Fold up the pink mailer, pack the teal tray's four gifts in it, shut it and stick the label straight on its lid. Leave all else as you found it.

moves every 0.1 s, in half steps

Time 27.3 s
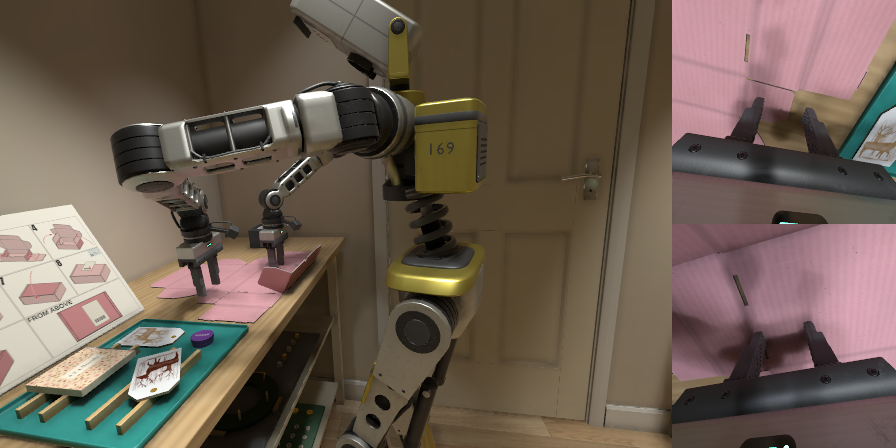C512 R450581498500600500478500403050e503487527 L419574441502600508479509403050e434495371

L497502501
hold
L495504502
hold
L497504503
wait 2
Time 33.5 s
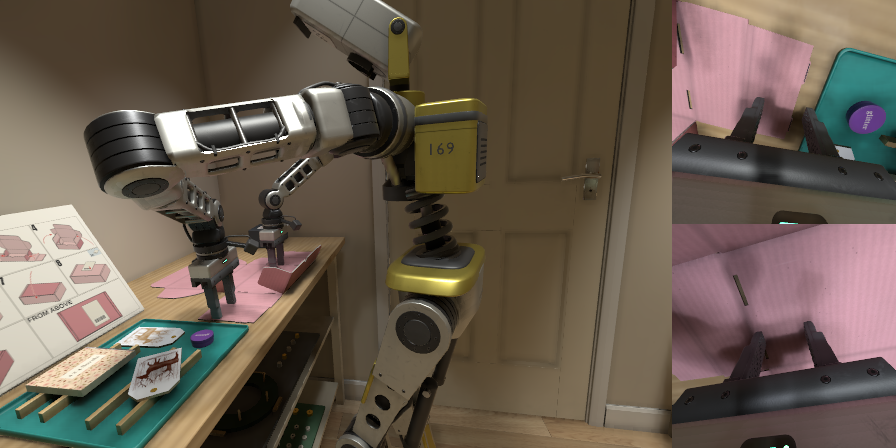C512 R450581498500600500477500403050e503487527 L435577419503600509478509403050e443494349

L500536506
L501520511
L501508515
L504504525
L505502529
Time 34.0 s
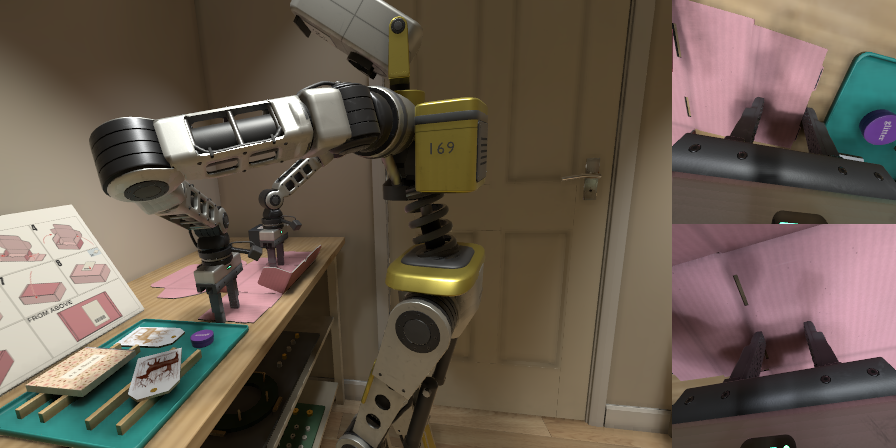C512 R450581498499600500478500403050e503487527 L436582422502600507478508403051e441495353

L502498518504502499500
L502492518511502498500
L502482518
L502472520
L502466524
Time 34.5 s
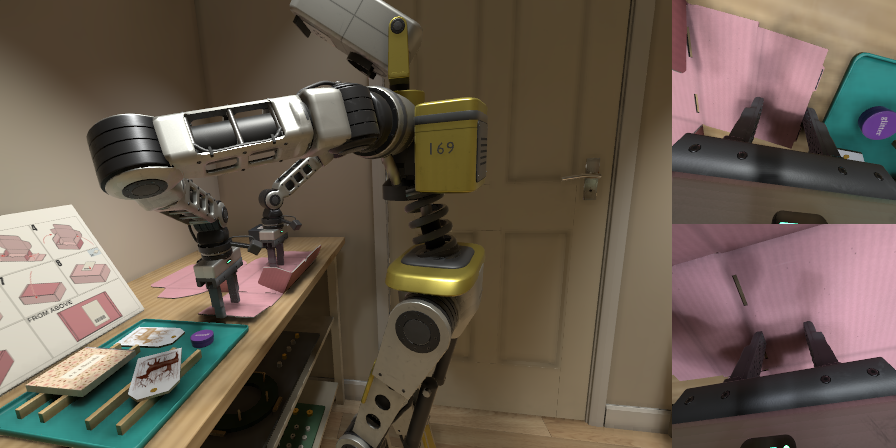C512 R450581498500600500478500402049e503487527 L436578423503600510478510403052e441494352

L504462531
L505462535
L504468533
L496488499
L488514462
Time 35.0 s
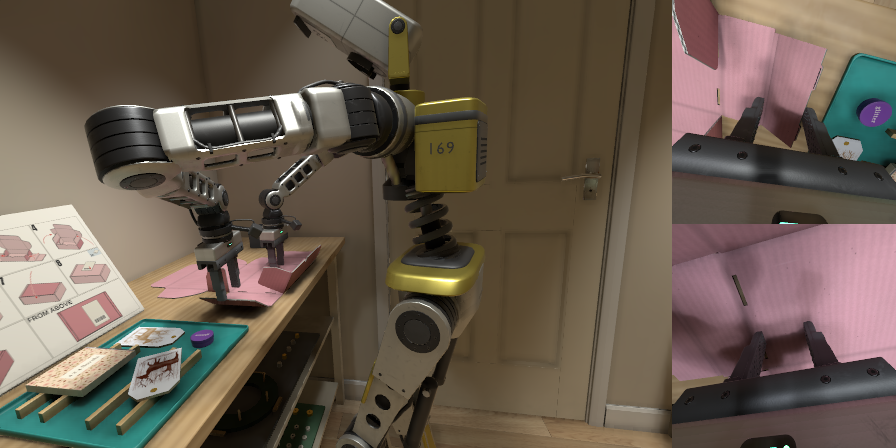C512 R450581498499600500478500402049e503487527 L436571424503599511478511403050e441492352

L487538458
L493554477
L498548495
L499532508
L502514520e489504520
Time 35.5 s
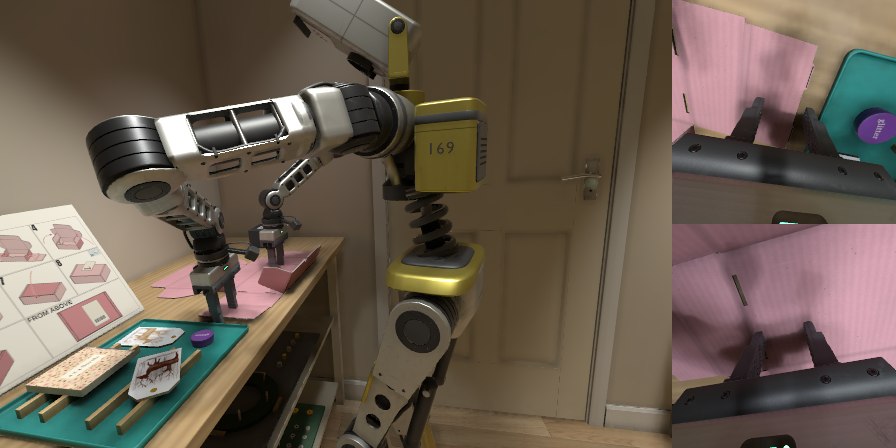C512 R450581498499600500478500402049e503487527 L436581420503599512478512403050e443495349

L504500527e487496521
L502482524
L502468520
L504462527
L505460534
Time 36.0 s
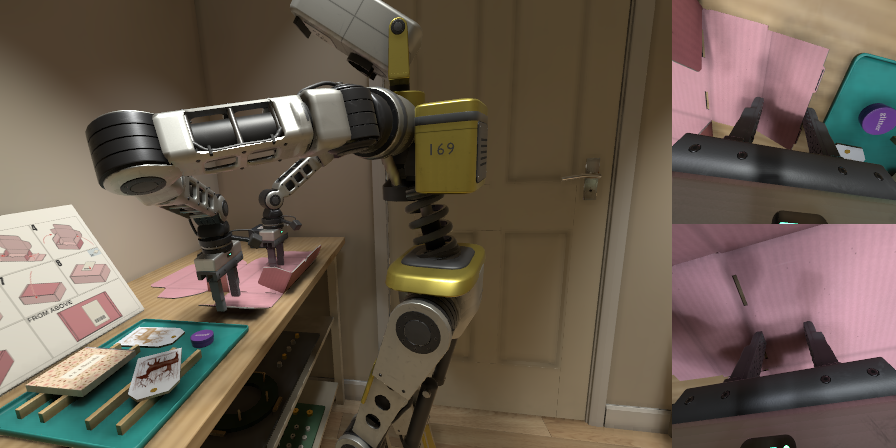C512 R450581498499600500478500402049e503487527 L436575424503599510478511403051e441493352

L508454545
L509448554
L510446556
L510444556
L513446568
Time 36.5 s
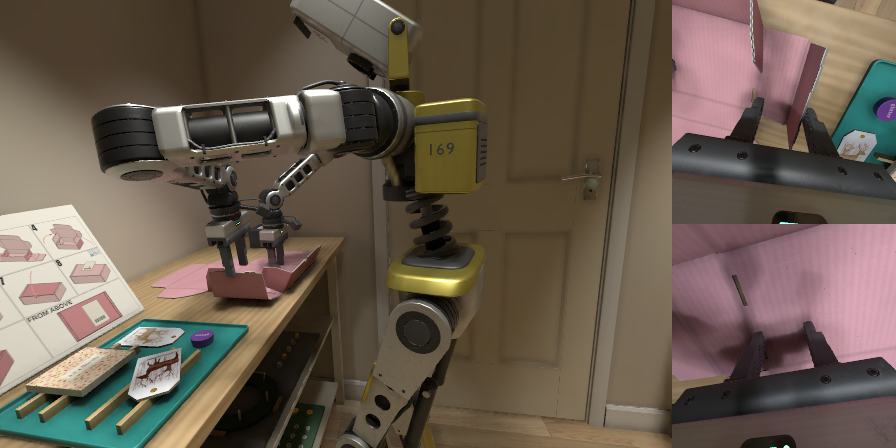C512 R450581498499600500478500402049e503487527 L439561436503599511478512403050e437490360

L515454579e477478573
L518466591505500498500
L518478595510500497500
L517494592511500498500
L516506584513500498500
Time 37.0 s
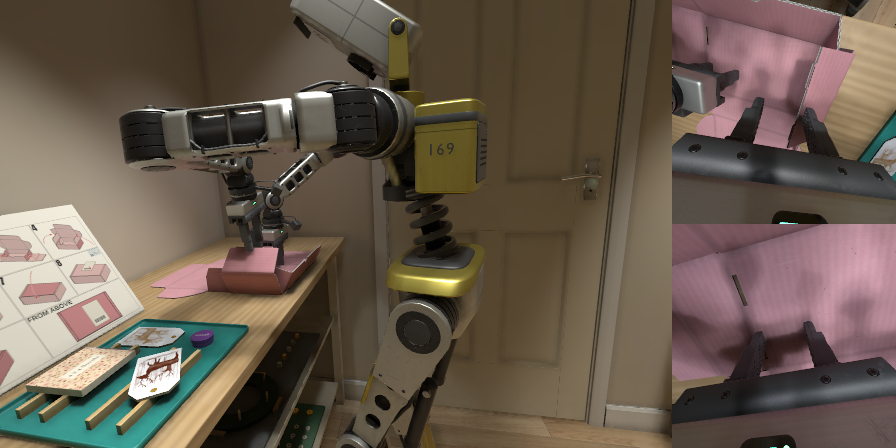C512 R450581498499600500478500402049e503487527 L445552460505599517478517404050e432488381

L511512561511500498500
L505510529
L492490487496500501500
L483468452486500504500
L490454442482500504500
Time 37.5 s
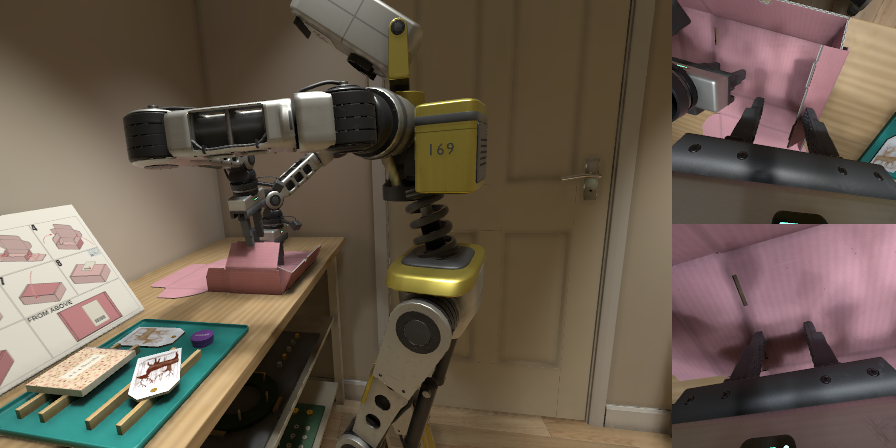C512 R450581498499600500478500402049e503487527 L445548461503599515478515404050e432487383

Re501516498 L503452448484500503500e501460477
L505470468489500501500
hold
L498502499
hold
hold
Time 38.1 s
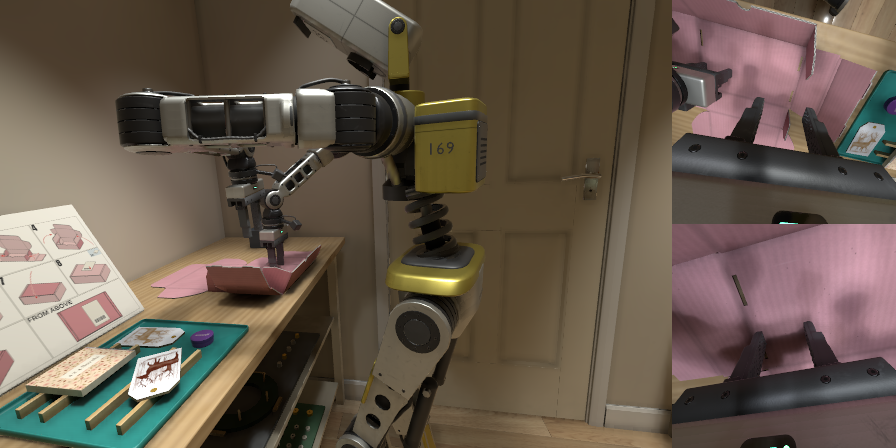C512 R450581498499600500478500402049e503487527 L446543455503600509478509403050e432482380

hold
R502508501 L507536523497500501500
R499490504 L515572543496500501500
R492474510 L517590537493500502500
R486462516499500502500 L516592520493500502500
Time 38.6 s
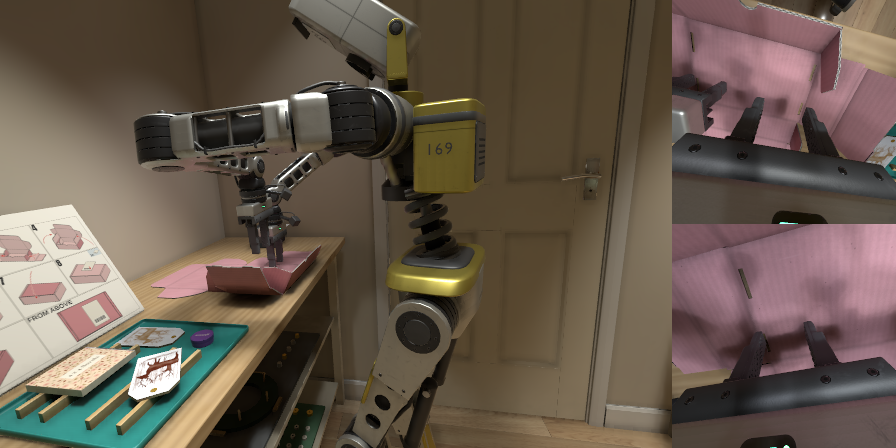C512 R449579500500600500478500402050e504486528 L448556462502600505478505403050e432488390

R474470538499502504500 L514596513495500502500e507540541
R460480560497502508500 L511594510495500502500
R456488574497500508500e504506506 L508580507495500502500
R453490577497500508500 L505564504
R454492573499500508500 L503550503500500500500
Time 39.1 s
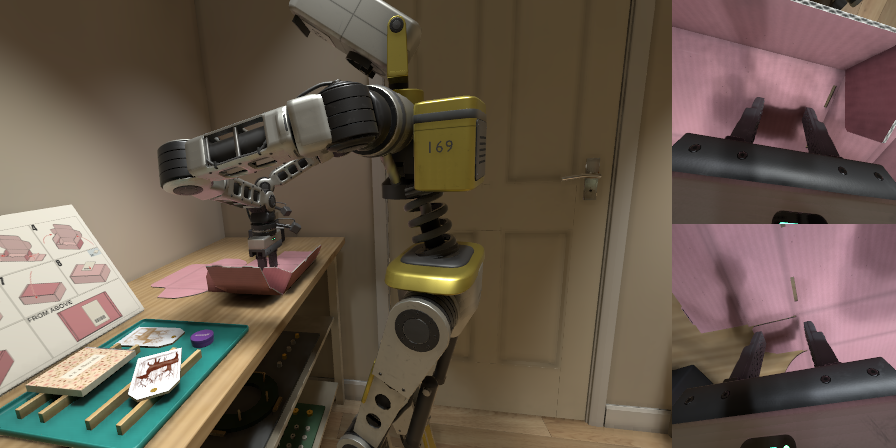C512 R438573518494600497478496403050e505486530 L451580464500600500478500402050e435499399

R460496567499500508500 L502538501
R470496545497500508500 L500520500
R482502521 L498518499
R489506509499500504500 L484518503
R490506503 L466518505
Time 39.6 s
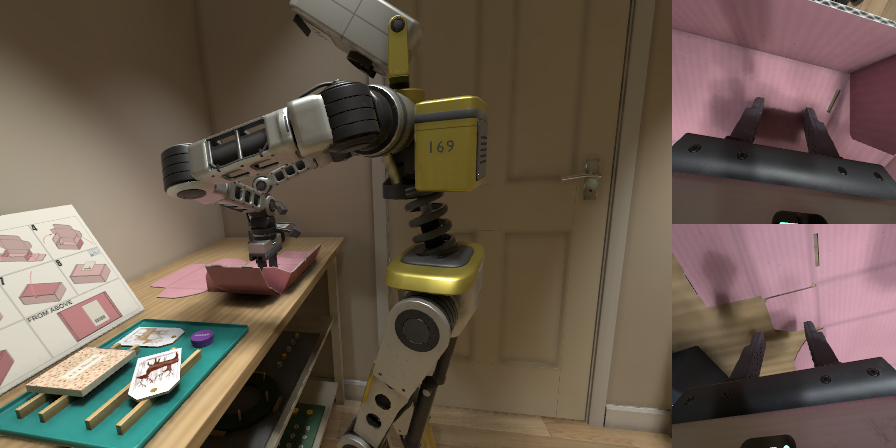C512 R432572526488599496478493403050e505491529 L450582465501600500478500403050e435501399

R490506503501500503500 L454518505
R489506501499500504500 L452518505
R491506501 L450520504
R492508504499500502500 L455520502
R491508501499500502500 L471522499
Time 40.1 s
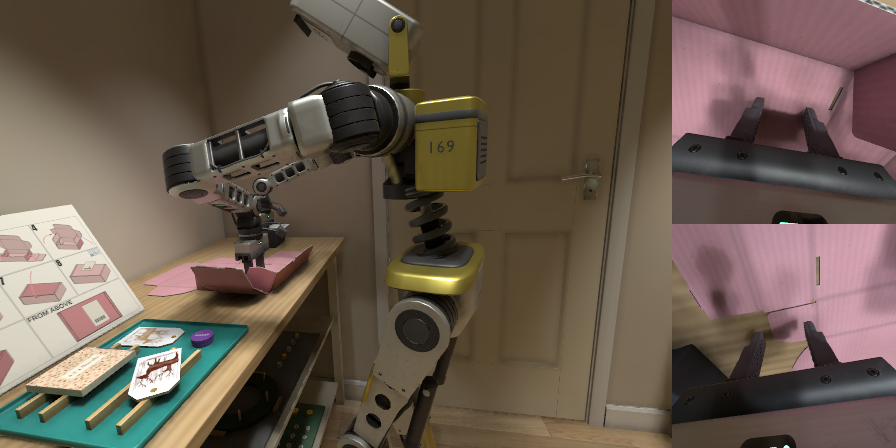C512 R431573526486599495478492403050e505492529 L441582467501600500478500403050e435501400

R491506501499500502500 L489524496
R493504502499500502500
hold
hold
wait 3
R497504503
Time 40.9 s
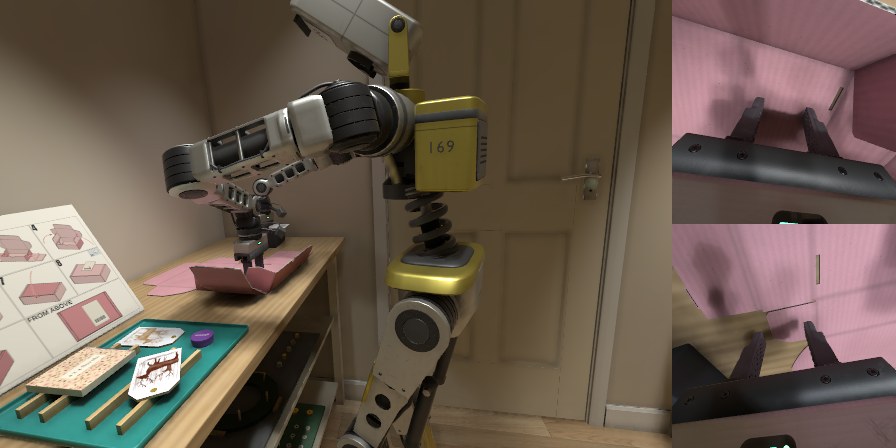C512 R430574527484599495478491403050e505493529 L441582467501600500478500403050e435501400

hold
hold
hold
R497536503500506500500
R497562503500508500500
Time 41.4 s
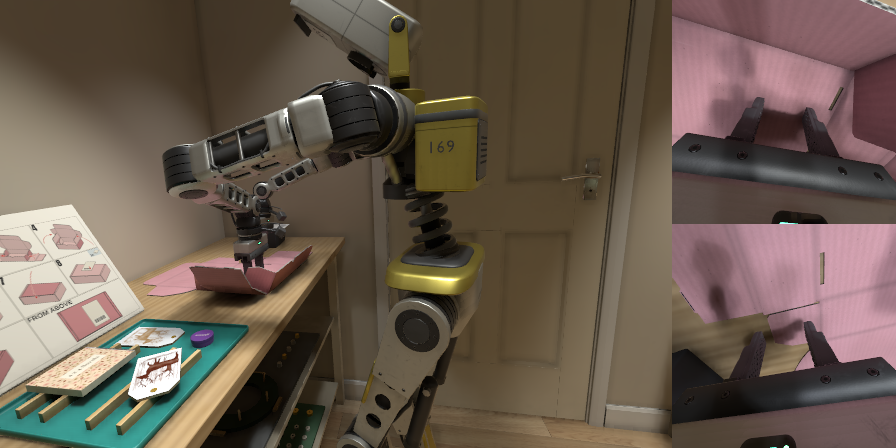C512 R430579527484599495476491403050e504495528 L441582467501600500478500403050e435501400

R498546495
R494514487500502500500
R492508480
R492506474
R494506481494500500500
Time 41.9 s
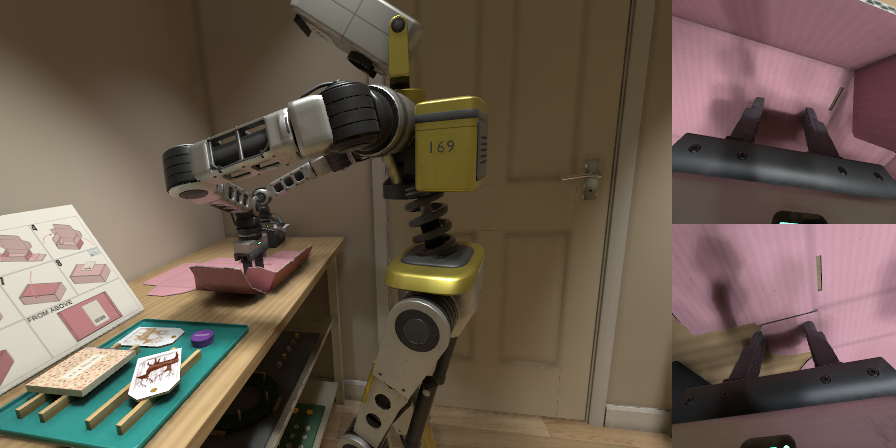C512 R429581525484599497474493404051e503498525 L441582467501600500478500403050e435501400

R496504488491500501500
R496498488491498501500
R496490488493498502500
R494478485e501478511
R494468481
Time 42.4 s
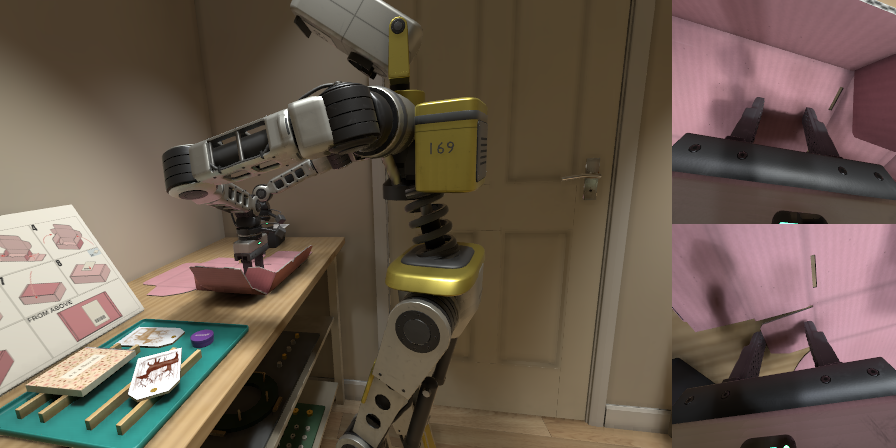C512 R429577525483598494474490404051e504496527 L441582467501600500478500402050e435501400

R493462472
R490458463
R486460449
R483466437
R480480428
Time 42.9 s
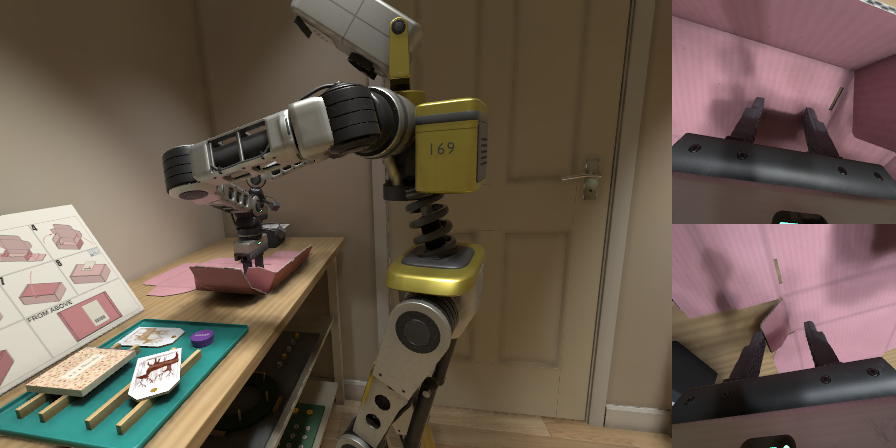C512 R427566517483598494474490404051e503488527 L441582467500600500478500402050e435501400

R478498423e476492466
R480520423
R481540432
R486560453496500499500
R493574477
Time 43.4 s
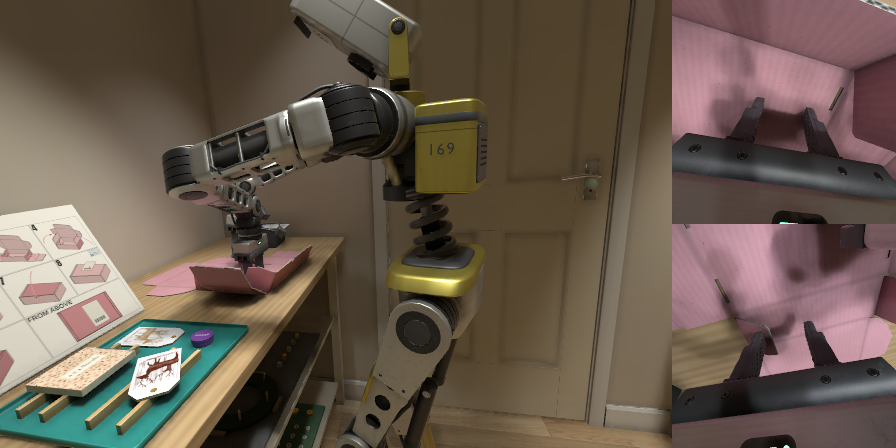C512 R422570498484598493474489404050e496490517 L441582467500600500478500402050e435501400

R496562488 L495524496
R499544502
R500500513 L494524494
R503454522
R511430542e518440546
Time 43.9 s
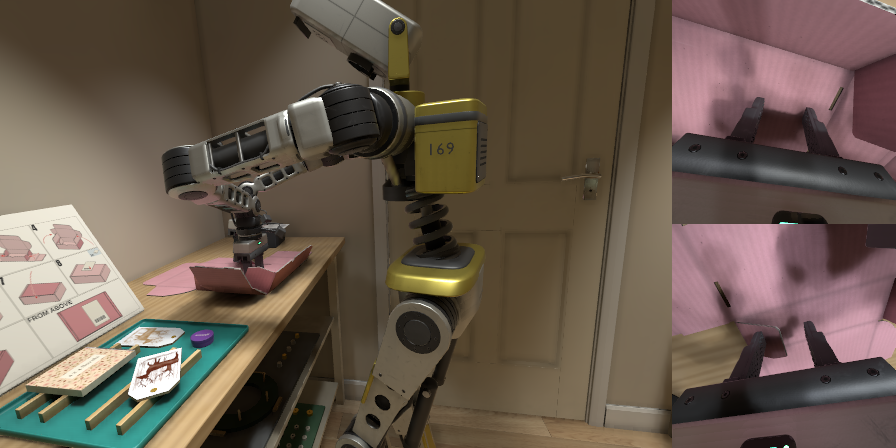C512 R423571501483598492474488404050e497493517 L441582467501600500478500402050e435501400

R523428556
R538436562501500498500
R555448555501500496500
R574468544506500494500
R591488536511500491500e555454550
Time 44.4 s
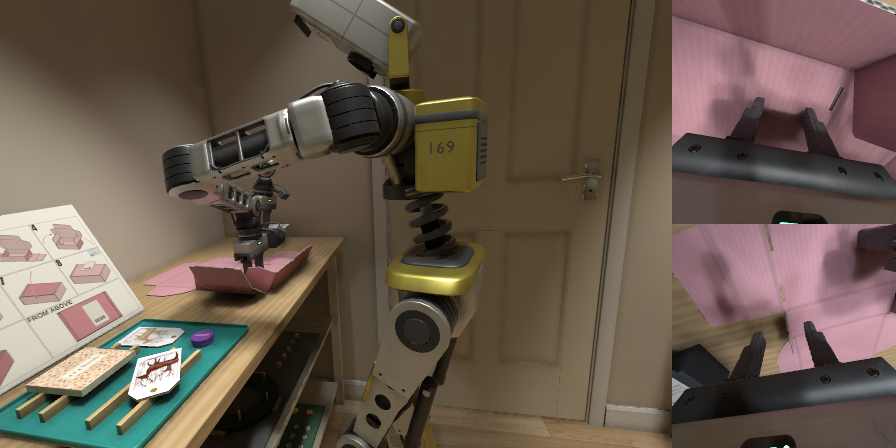C512 R439557515485599496474492404050e509478534 L441582467501600500478500402050e435501400

R600498528512500489500e555454542
R600502524514500490500
R597504514517500493500e555478536
R594508505520498496500e547488529
R591510499522498497500e542498525
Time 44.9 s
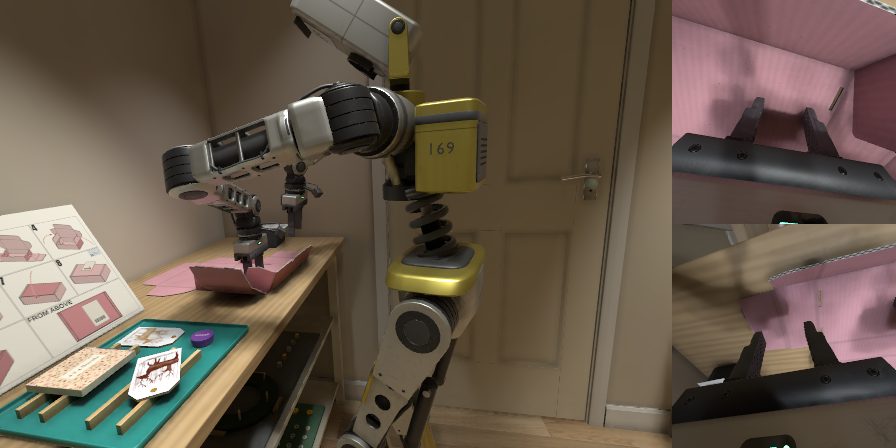C512 R464557519490599510474507404050e524469545 L441582467501600500478500402050e435501400

R589512494522500497500e538506524
R589512492523500500500e531516519
R583512492521498501500e526514515
R549508493513498500500e511508506
R513504498
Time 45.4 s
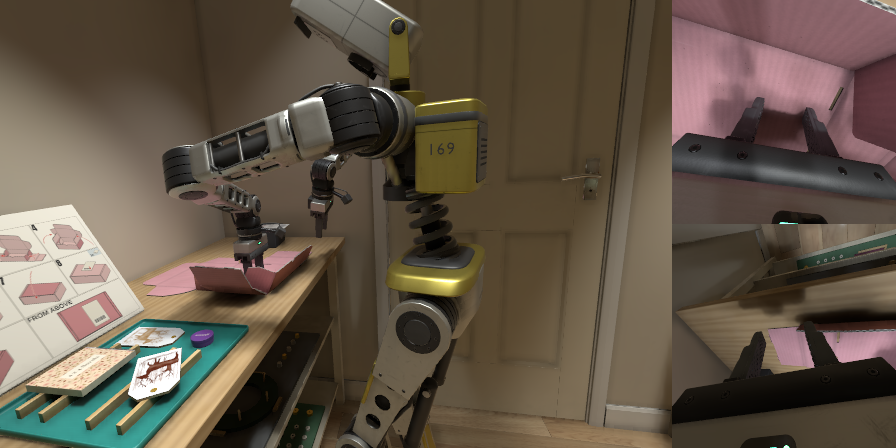C512 R486559517489595529475525406050e532472549 L441582467500600500478500402050e435501400

hold
hold
R497528501
R496554501e489552501
R496564501e489558501
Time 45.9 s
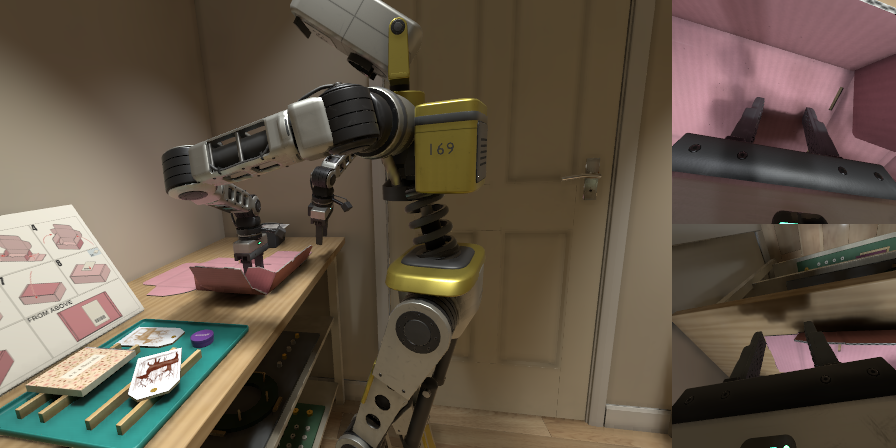C512 R486567517490595529475526407050e531477550 L441582467501600500478500402050e435501400

R493562502
R475550506
R453534514
R441506518494500500500
R437482518486500504500
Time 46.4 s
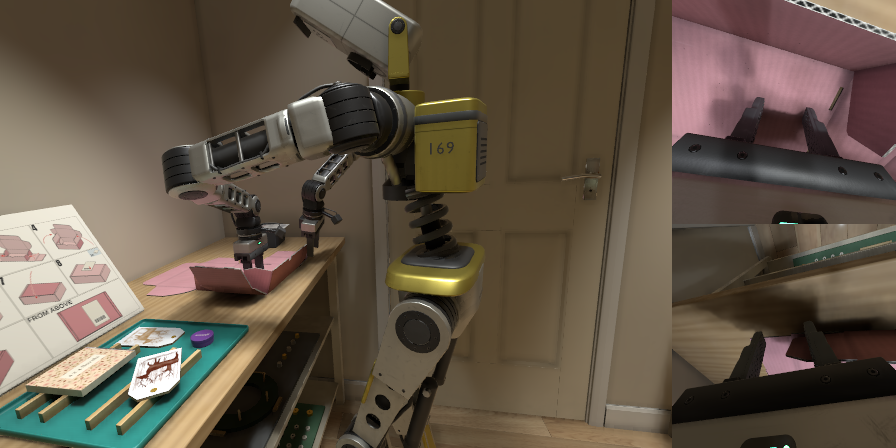C512 R476575520489596526475522406050e526484547 L441582467501600500478500402050e435501400

R439476506477500507500
R443482489470500509500
R449486470472500507500
R459492454482500504500e480500491
R471498443490500503500 L496524494
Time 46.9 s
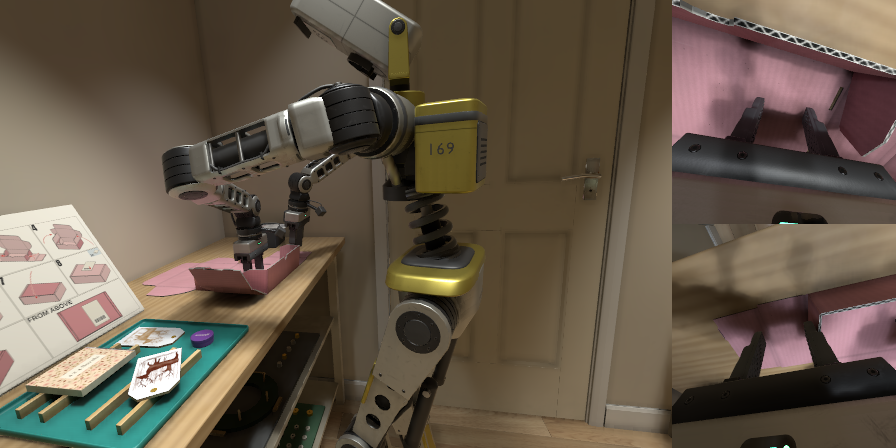C512 R463571513484599505475501403049e526484547 L440582467500600500478500402050e435501400

R485504440
R500510443
R512516453
R512514472
R504508493
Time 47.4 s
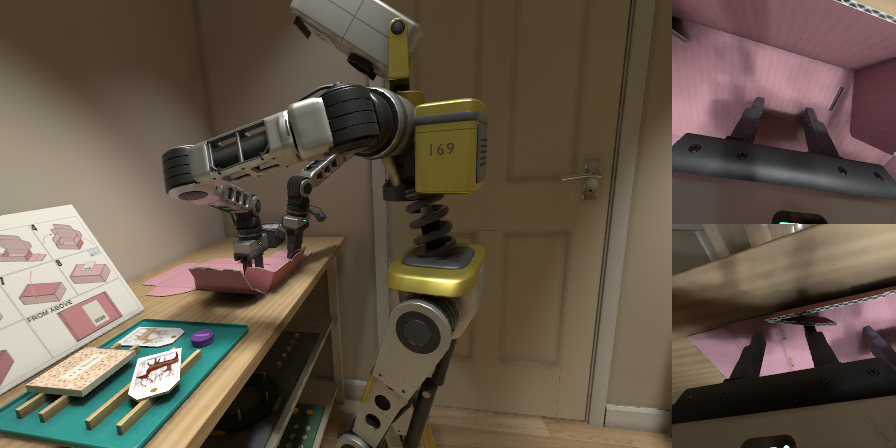C512 R464573502483598504474500403050e520486543 L440582467500600500478500402050e435501400

R492496525
R484488554
R495490570e535484522
R508498575
R497504575494500494500
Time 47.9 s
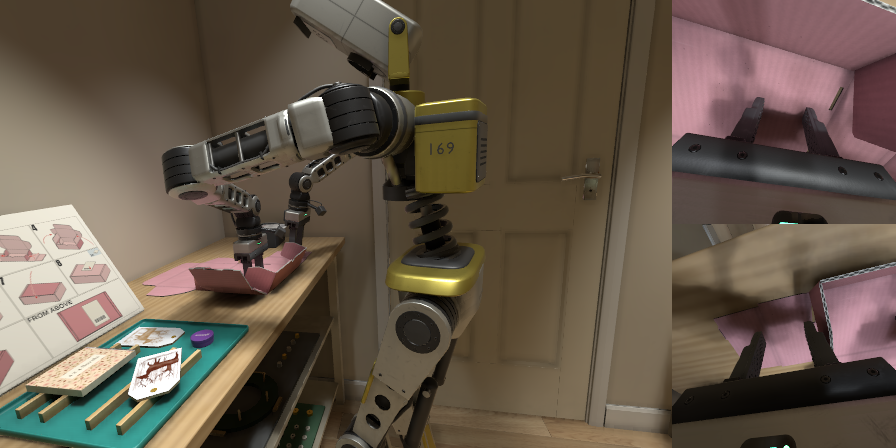C512 R464571517484599504475499403050e527484548 L440582467500600500478500402050e435501400

R480508571489500488500
R472510569488500485500
R474510569487498487500
R484510573489498488500
R491510569493500489500
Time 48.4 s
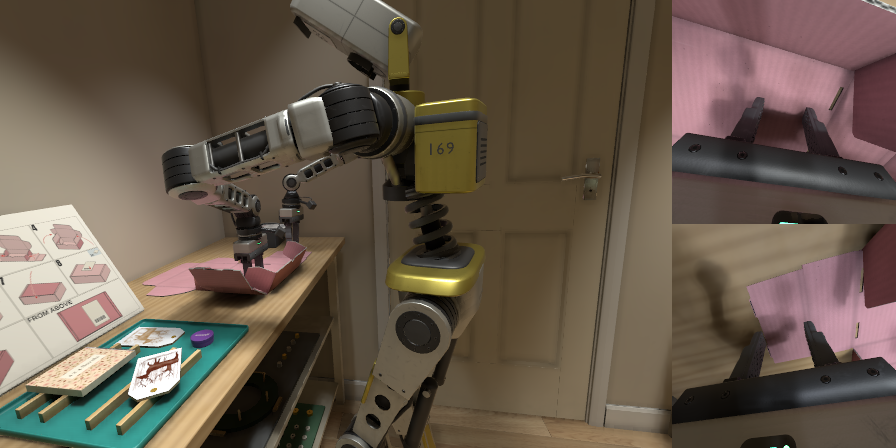C512 R458573537496600492474491404050e526489547 L440582467500600500478500402050e435501400

R494508542
R497506516499500497500
R497502503
hold
hold
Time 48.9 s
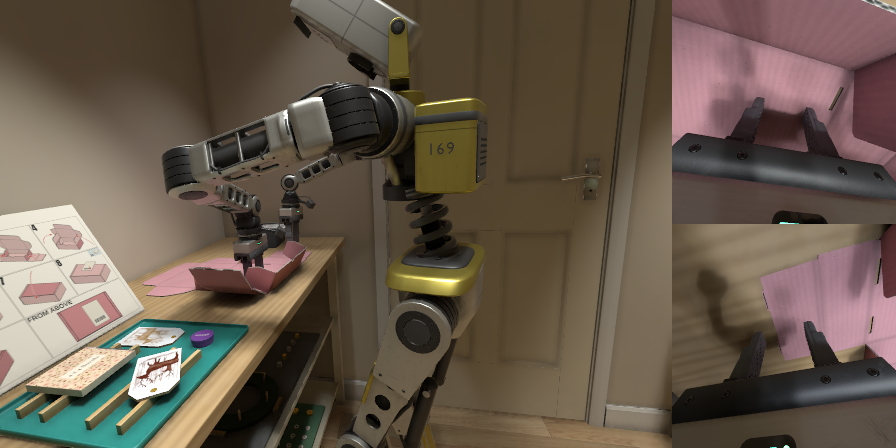C512 R458573540498600491474491404050e525491547 L440582467500600500478500402050e435501400

hold
R496522501
R494542500500498500500
R494546498e485518488
R495536496
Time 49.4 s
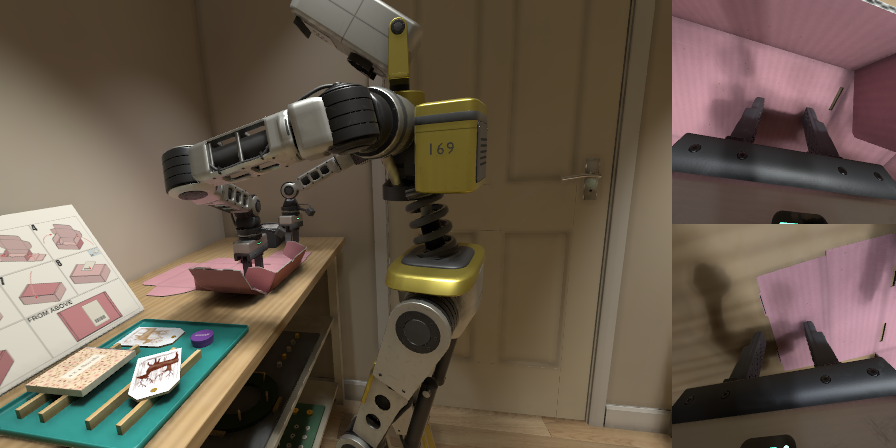C512 R457581540498600491475491404050e523494545 L440582467500600500478500402050e435501400

R494522492
R493508485
R491508476
R489506471
R493502478493500502500
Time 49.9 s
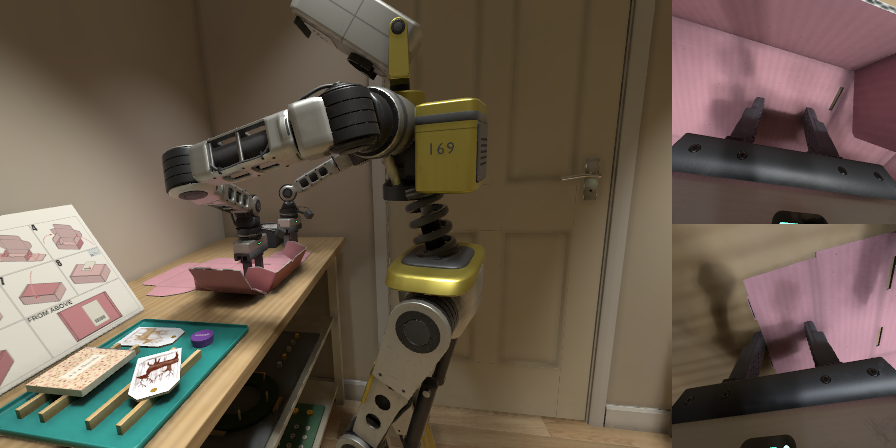C512 R456581537498600493475493404051e521495544 L440582467500600500478500402050e435501400

R494494485490500503500
R494486485
R493476483
R493468478
R491464471494498500500
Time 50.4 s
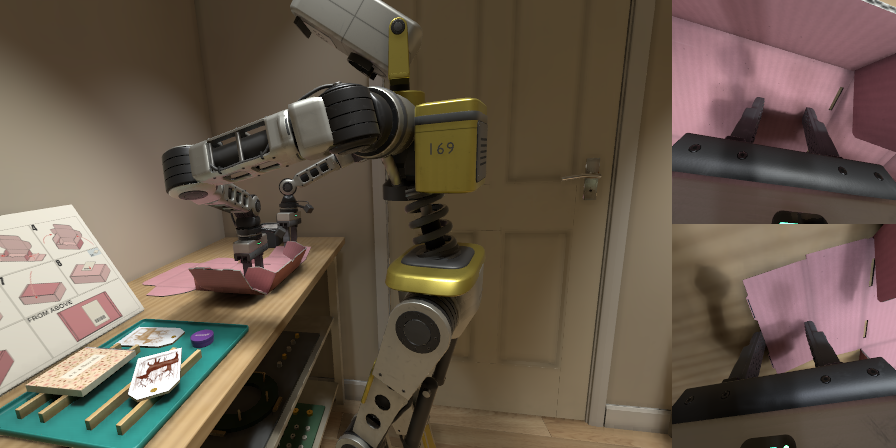C512 R456575536497600491474490404051e523492545 L440582467500600500478500402050e435501400

R489466464
R489474469
R502490518
R513510555e516502510
R512538551
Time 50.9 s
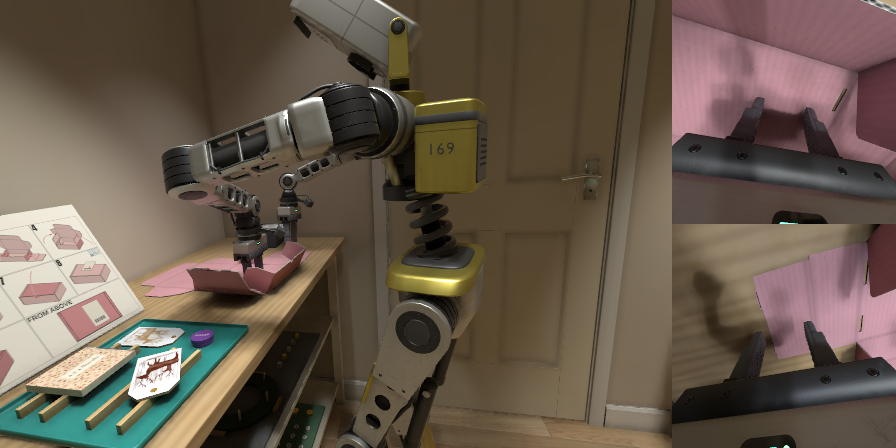C512 R457572537497599488475488404050e524490546 L440582467500600500478500402050e435501400

R504552525500500500500
R499548504
R494534494
R491516482
R491500476
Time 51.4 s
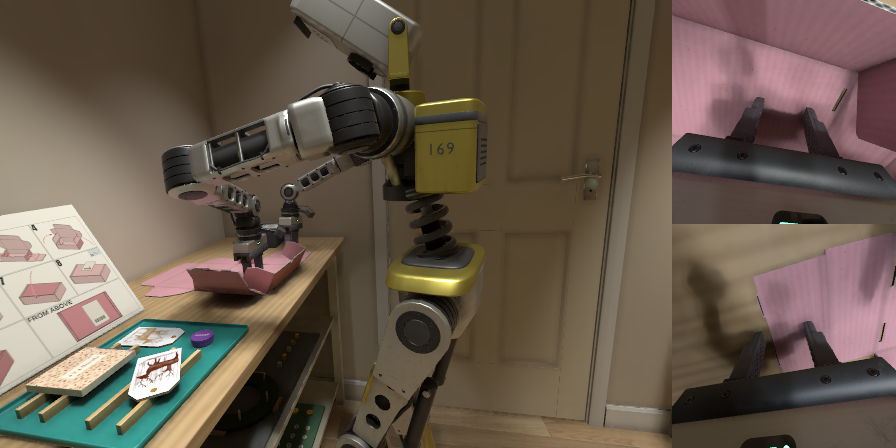C512 R457581538497599488475488404050e523496544 L440582467500600500478500402050e435501400

R493484478
R493468485
R493464483
R493466478e499470502
R491458471
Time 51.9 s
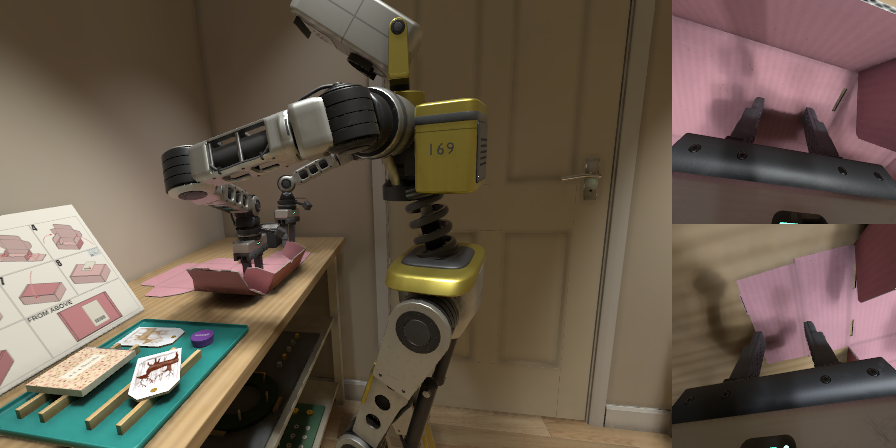C512 R455573532497599488475488404050e523490545 L440582467500600500478500402050e435501400

R486448461
R486444455
R483446450
R481450438
R477456425
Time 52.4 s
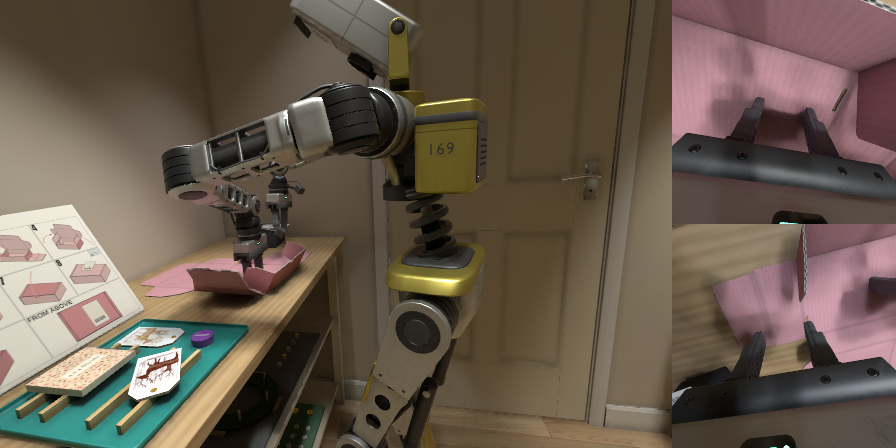C512 R451557517497599489475488404050e519482543 L440582467500600500478500402050e435501400

R474466415496500501500e467478474
R473478412491500501500
R478494423489500502500
R482502437489500502500
R488504460
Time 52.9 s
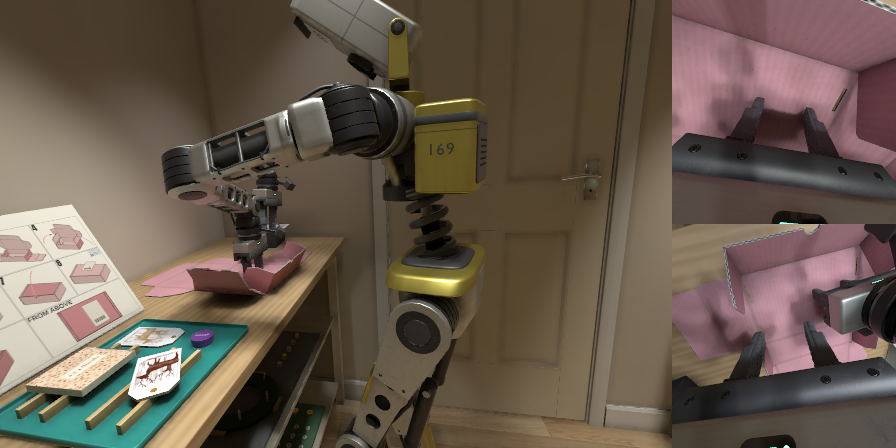C512 R446552496495598481475480405050e512481537 L440582467500600500478500402050e435501400

R494502492
R510486556507500498500
R524468610516500495500e538464530
R516462601519500494500
R500468561516500495500
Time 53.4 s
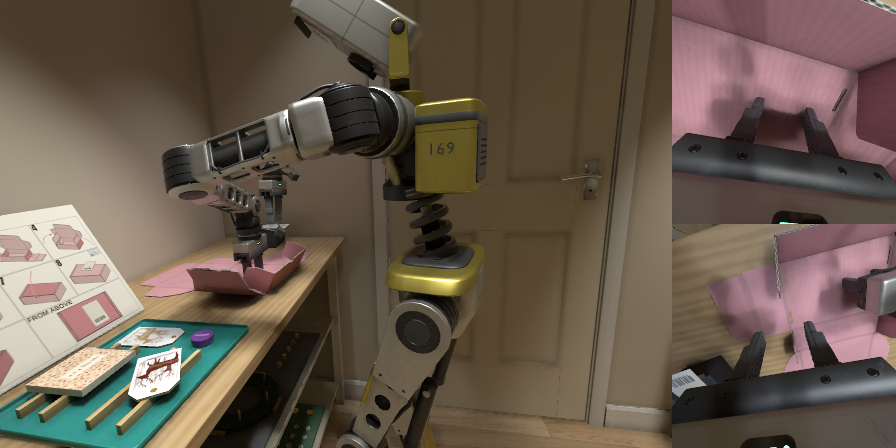C512 R449546512497600490475490404050e516475540 L440582467500600500478500402050e435501400

R495484528510500497500
R495496509
hold
hold
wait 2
R509530535498500499500 L498526495
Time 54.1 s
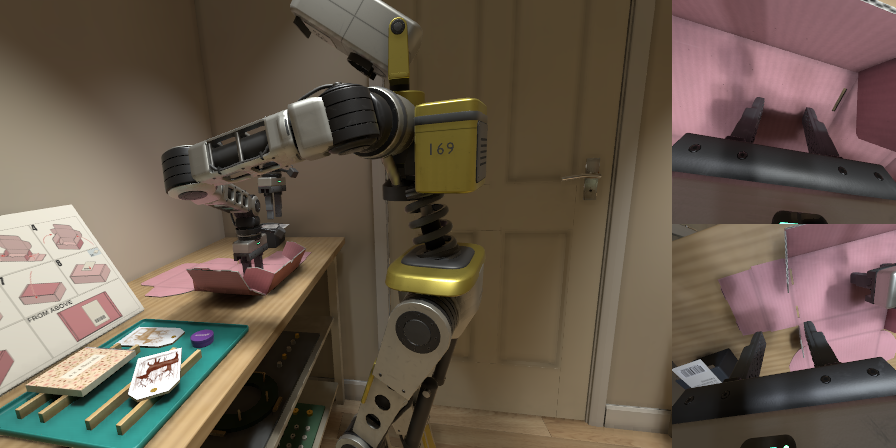C512 R449544515498600495475494403050e516474540 L440582467500600500478500402050e435501400

R520556566496500501500 L498528495
R523566580493500502500 L498530495
R523564575493500502500 L498532495
R520568566496500501500e524530517
R515574554
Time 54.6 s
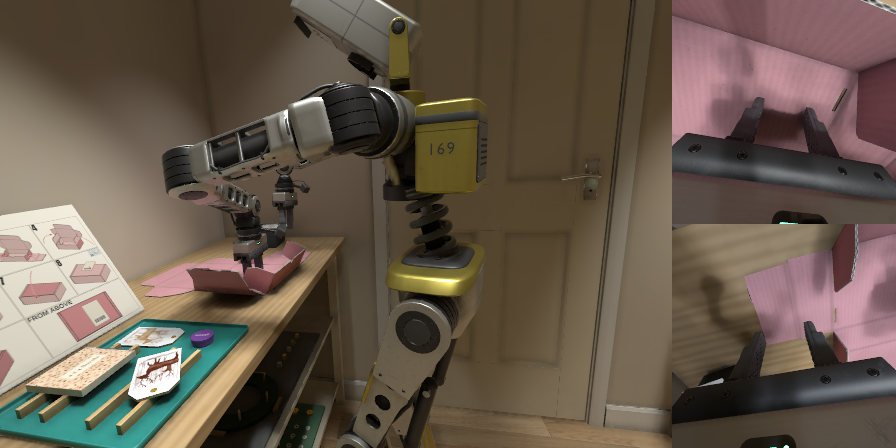C512 R455560534497599490475489404050e524484546 L440582467500600500478500402050e435501400

R509582535
R504584518503500499500
R498578506504500499500
R496564499
R494538492
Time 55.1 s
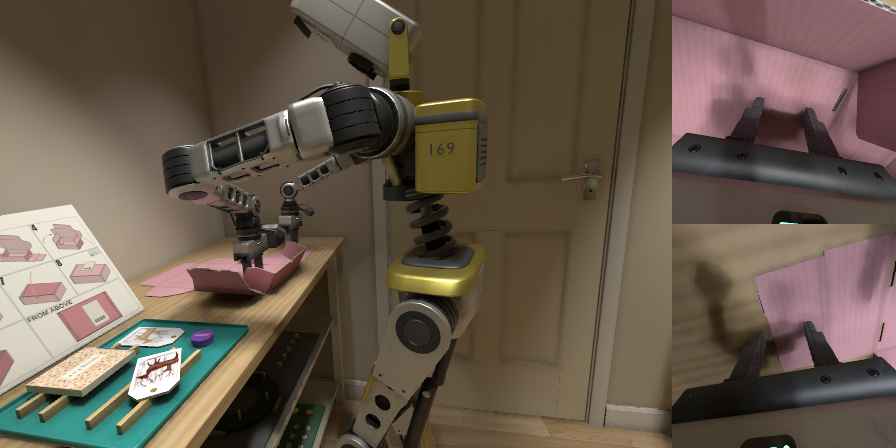C512 R457581538498600491475491404050e523495544 L440582467500600500478500402050e435501400

R492512487
R490508480
R490508473
R491502478494500500500
R494494485489500501500e499496502
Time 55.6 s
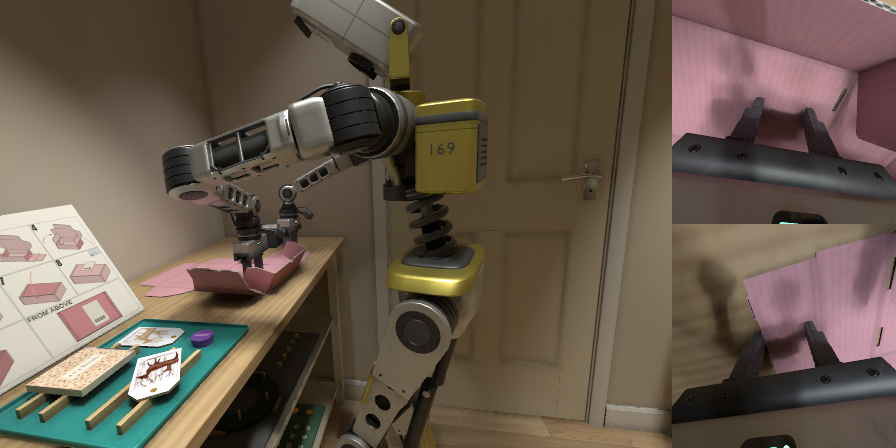C512 R456581536498600493474492404051e521495544 L440582467500600500478500402050e435501400

R493484485e504488506 Le503508503
R493476483e507484504
R491470476e505480504
R489466469
R487466464
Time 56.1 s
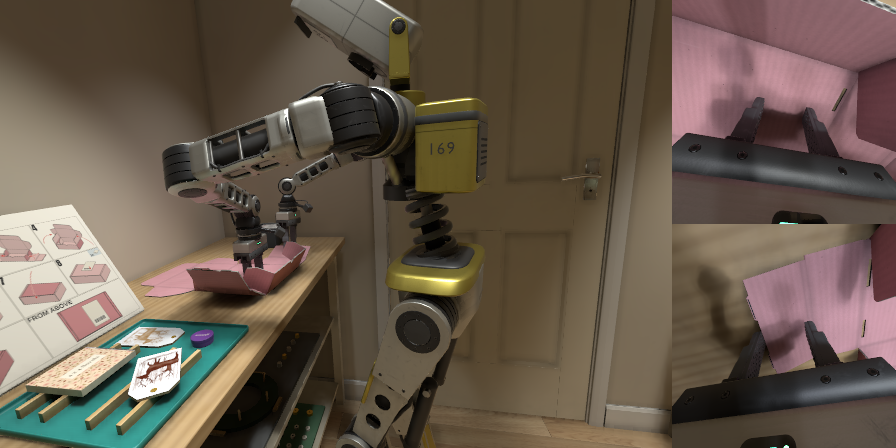C512 R456574534498600491474491404052e522491545 L440582467500600500478500402050e435500400

R488472466493498502500
R499490502
R510506539
R507508541
R500502517 L498532495
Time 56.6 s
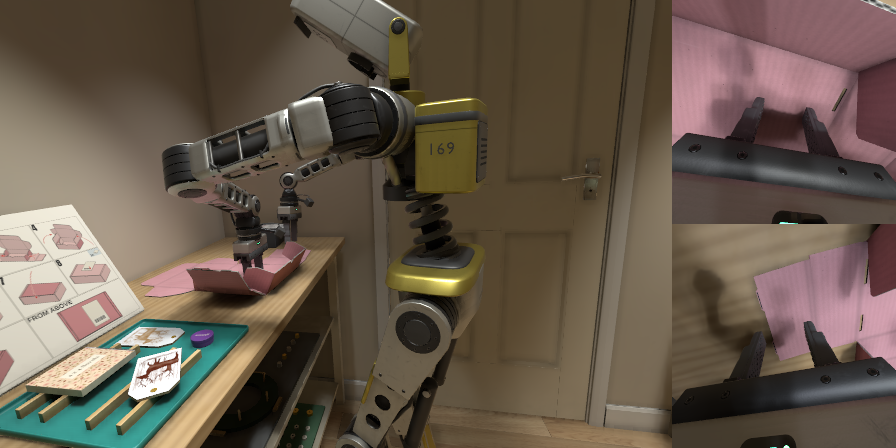C512 R457571537497599489475488404050e525490546 L440582467500600500478500402050e435500400

R499502504
hold
R497508503
R497532503
R497554503
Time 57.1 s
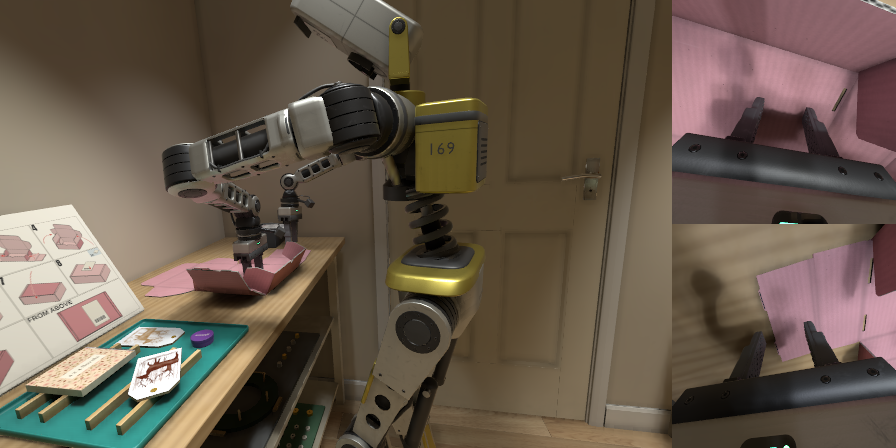C512 R457572538496599488475488404050e525492546 L440582467500600500478500402050e435500400

R496552499
R496536494e486512491
R492518487
R490502480
R489486475
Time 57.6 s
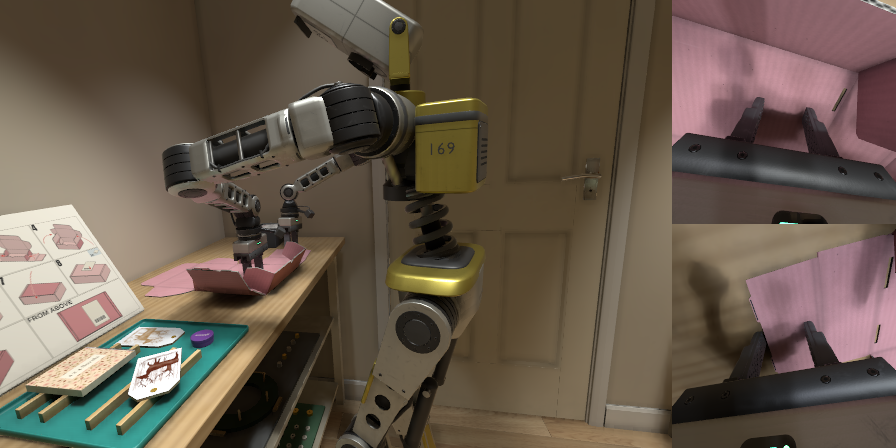C512 R456581536497599489475488404050e522495544 L440582467500600500478500402050e435500400

R491468482
R491462476
R489464471
R486458459
R483450450
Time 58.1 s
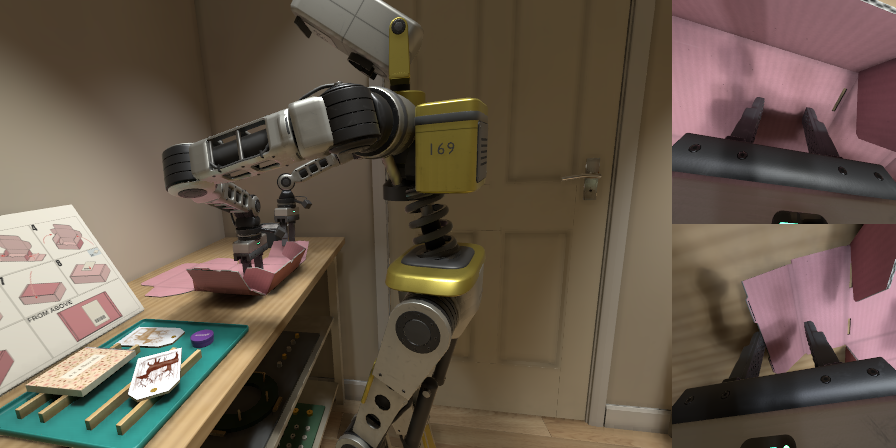C512 R455570531497599490474489404050e522489545 L440582467500600500478500402050e435500400

R483446445
R481446445e484464490 Le504514501
R478450433
R475454424
R472466414494500500500
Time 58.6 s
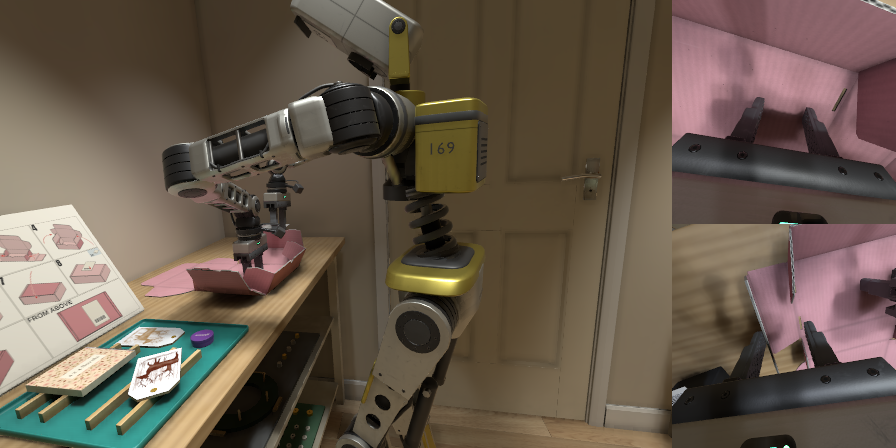C512 R450555513497599489475488404050e517481541 L440582467500600500478500402050e435500400

R474480411491500501500
R475494419489500502500e472500476
R480504436489500502500e477502480
R485506463
R494502494
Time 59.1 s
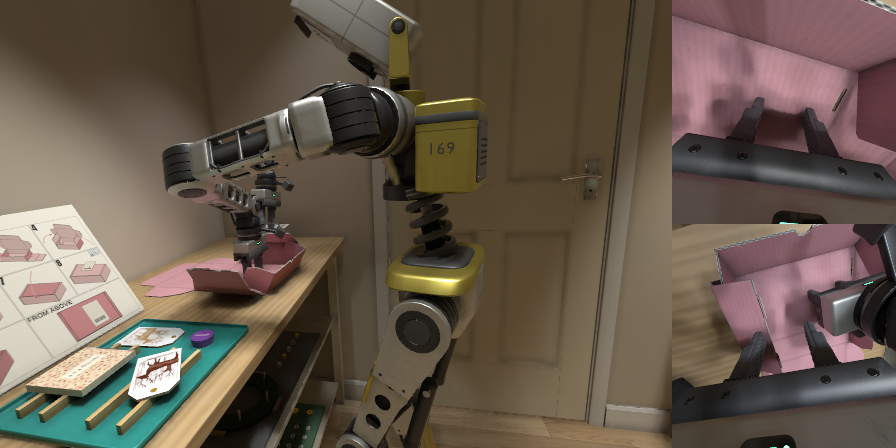C512 R445552494495598481475481405050e510480535 L440582467500600500478500402050e435500400

R510486556507500498500
R522470609516500495500
R514464600517500493500
R499468563516500495500
R493482532
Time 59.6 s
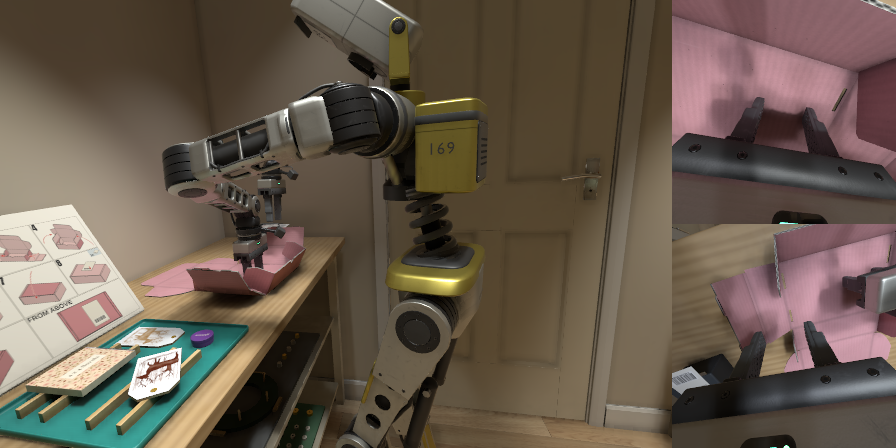C512 R449546512498600492474491404050e516475540 L440582467500600500478500402050e435500400

hold
R497502503501500498500
hold
R493504502500494500540
R482510502502462501540e489502490
